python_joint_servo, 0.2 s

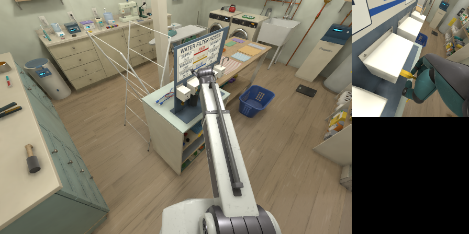R joints -2 99 137 -13 -72 60, 758 12 1095, 9 32 -94, 63 -75 -19, 5, tips 17 31 105, 18 65 105, 6 36 85, -8 31 78, -18 32 68. Torso joints 704. Base. Head 0 49. Camera 32 171 1682, 66 0 -75, 0 -100 0
arm.servo_j([-0.035, 1.729, 0.137, -0.224, -1.264, 1.043])
arm.gripper.move(0.005)
arm.move_thumb(0.017, 0.031, 0.105)
arm.move_index(0.018, 0.065, 0.105)
arm.move_middle(0.006, 0.036, 0.085)
arm.move_ring(-0.008, 0.031, 0.078)
arm.move_little(-0.018, 0.032, 0.068)
torso.move(0.704)
base.move(0.000, 0.000, 0.000)
head.move(0.000, 0.849)

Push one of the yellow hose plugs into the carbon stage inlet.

arm.servo_j([-0.036, 1.728, 0.137, -0.225, -1.264, 1.043])
arm.gripper.move(0.006)
arm.move_thumb(0.017, 0.030, 0.104)
arm.move_index(0.018, 0.067, 0.105)
arm.move_middle(0.006, 0.036, 0.087)
arm.move_ring(-0.008, 0.032, 0.078)
arm.move_little(-0.018, 0.032, 0.070)
head.move(0.000, 0.847)
